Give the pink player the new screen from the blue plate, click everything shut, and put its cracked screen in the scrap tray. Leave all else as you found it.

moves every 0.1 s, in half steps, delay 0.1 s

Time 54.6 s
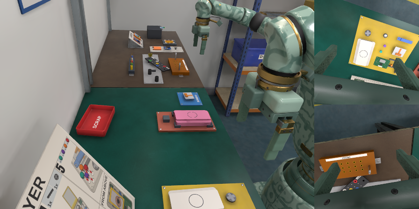C533 R562599531500600499515499401110e633559534 L558578338500600499515499401110e613538294

hold
L502498501
R499500497499498502500
R497502492496496503500
R495504487494494504500
R494504481491492505500e500500500
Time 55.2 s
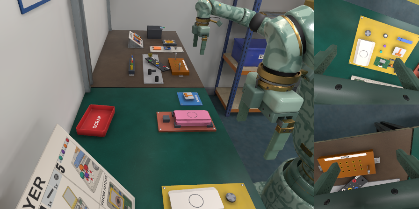C533 R562599530499600498516498401110e633560534 L558578338500600499515499401110e613538294

R490506475488488507500e502502501
R486506469484486510500e502502501
R485506462483486512500e504508502
R483506454480486515500e504510502
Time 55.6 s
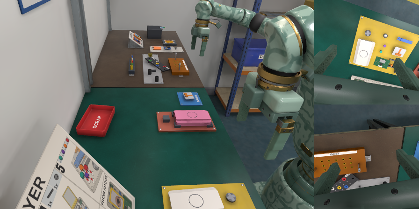C533 R559601524494599487525489404110e633560534 L558578338500600499515499401110e613538294

R477504447474484516500e504510502 L501500498
R476500439472484517500e502508501
R473496431468486520500e502510501
R472490426464488523500e502512501
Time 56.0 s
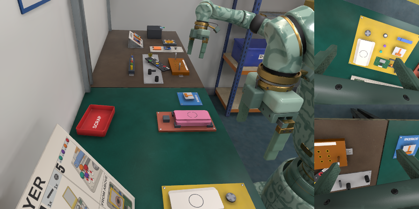C533 R555601513486595471536478410110e633561535 L558578338500600499515499401110e613538294

R470482421459490525500e502516501
R467472417456492525500e501518503
R465460416452498526500e500518500
R464450418447502526500e502518501
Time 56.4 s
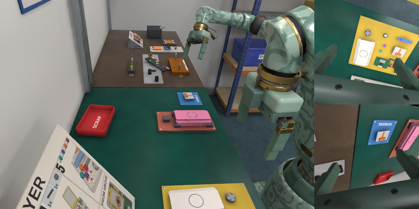C533 R548598497475579445548461421110e634564535 L558578338500600499515499401110e613538294

R464442423446506525500
R460436432443512521500e497520501
R457428443440518518500e496518498
R452424457438524514500e498518499
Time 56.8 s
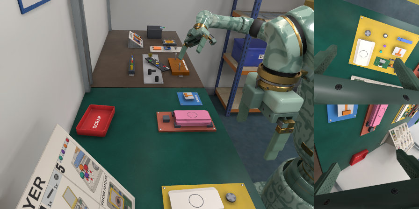C533 R541586481461548422553442438110e634567535 L558578338500600499515499401110e613538294

R451424474436530509500e498520499
R447434490437534501500e497522501 L502498501
R444446506439538493500
R440462518440542486500
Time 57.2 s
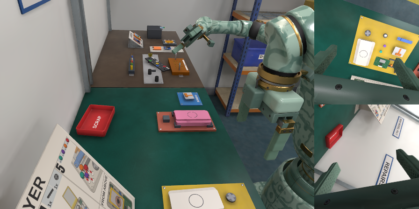C533 R531571475442509419545421459110e633570535 L558578338500600499515499401110e613539294

R439478528443544481500
R442498532448544475500e487514494
R443524530454542466500e483496494
R447544521464540460500e478506491
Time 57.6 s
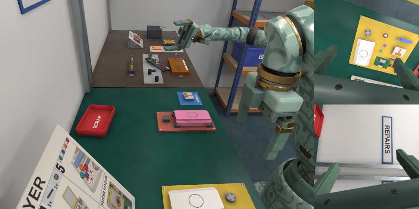C533 R518567479420490441523404485110e631577534 L558578338500600499515499401110e613539294

R453570506472536453500e468520489
R465580485481528448500e463526484
R483578463490518448500e456522481
R501578438499506446500e451518476
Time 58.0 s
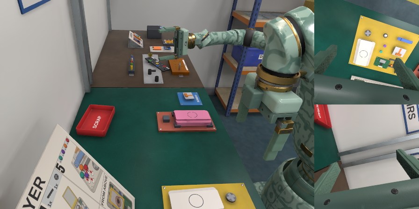C533 R508580480407509464489401504110e625579532 L558578338500600499515499401110e613539294

R516576421509496444500e448508475
R535570410517486446500e448498475
R553560406523476449500e447494472
R567550408528468451500e448490470
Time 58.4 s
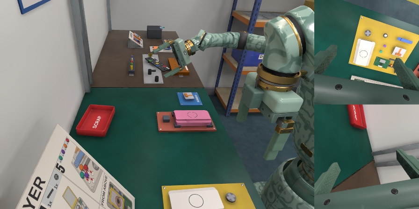C533 R511596464419546464452412498110e614581527 L558578338500600499515499401110e613539294

R580540414531462455500e450482469
R587530427533458460500e455478469
R590520439535454466500e456474467
R587512454537452469500e459470469
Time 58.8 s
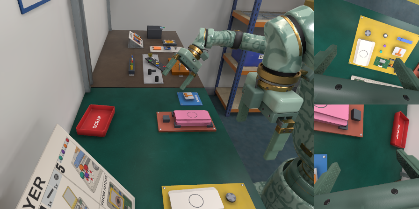C533 R527605446449576460432436465110e604578521 L558578338500600499515499401110e613538294

R583506467536452473500e465468472
R577498480534454476500e469468472
R571494490534456481500e473468473
R562490497530458484500e476470475
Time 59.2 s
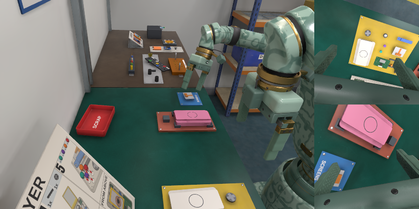C533 R546606439480594472444466425110e595570513 L558578338500600499515499401110e613538294

R553490501527460486500e480472477
R544488506526464488500e485470481
R539486508522468491500
R530488508520474492500
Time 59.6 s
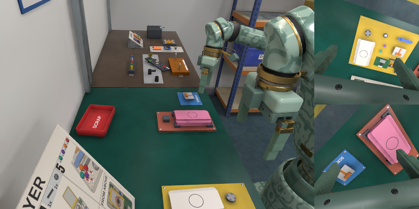C533 R557604439494599489466487407110e592564509 L558578338500600499515499401110e613539294

R523490507514478494500
R517490506512482495500
R513492504508488497500
R507496504505494498500
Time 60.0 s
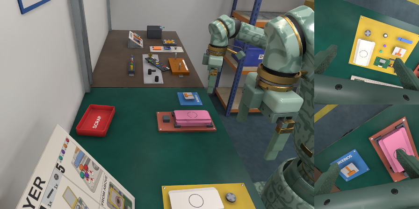C533 R561602441500600498481498402110e591560507 L558578338500600499515499401110e613539294

R504498502
hold
hold
B501498502
B504492509
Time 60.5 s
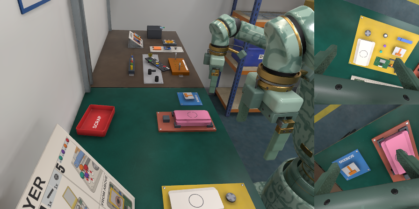C533 R562602441500600500482500402110e590560507 L558578338500600499515499401110e613539294

B508483519
B512475529
B516468536
B518464541
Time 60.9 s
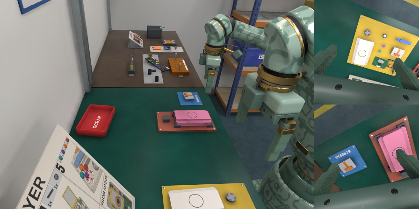C533 R556601440500600500487500401110e581560508 L558578337500600499520499402110e615539296

B519462544
B519463543
B518465540
B514471533
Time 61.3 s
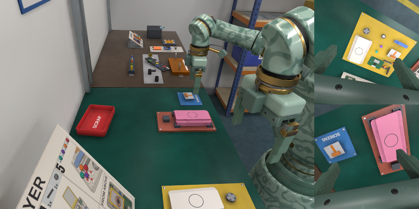C533 R542602437500600500500500400110e559560507 L556578335500600499532499405110e618539301

B510479524
B506488514
hold
hold
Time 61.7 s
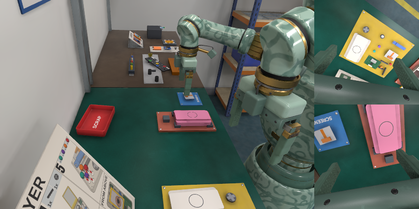C533 R534602435500600500507500400110e545560506 L556578334500600499539499408110e620539305

hold
hold
hold
R500510491500500500460 L503506517500502504500
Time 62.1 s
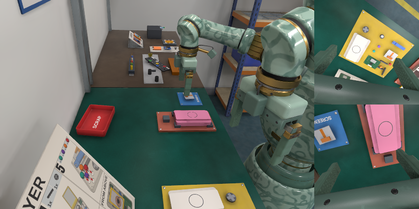C533 R534602435500600500507500400110e545560506 L556578334500600499539499408110e620539305

R501522480500500500460 L505514536499504511500
R499538466500500500471 L506524561499506520500
R497550456 L506532579498508526500
R497552456 L507538590498510528500
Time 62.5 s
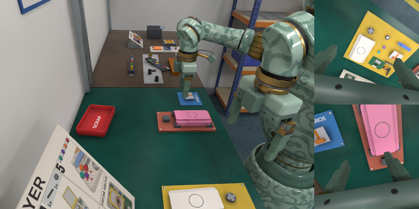C533 R533608429500600500507500400067e542564500 L556582343490599499536503407110e620541303

R499548462 L506538597499512529500
R499536470 L505536598499512529500
R501522480 L506536597500510527500
R501510489 L504538597501510525500e456518530
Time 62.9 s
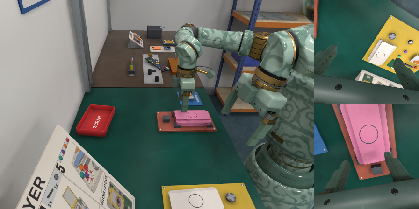C533 R533617422501600500507500400067e540569494 L557590363470595499527508404110e615544306

L501538598501510525500e449518540
L497538597499508524500e444516551
L497538597499508524500
L497538598500508522500
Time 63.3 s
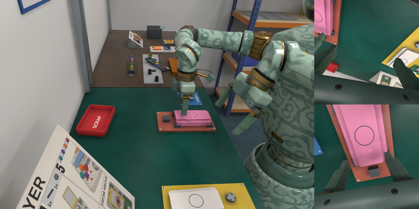C533 R533618421500600500507500400067e540569494 L557597382455589501520511403110e607547313

L495538598499508520500
L491536596499508520500
L491536596499506520500
L491534587500506518500e459526584
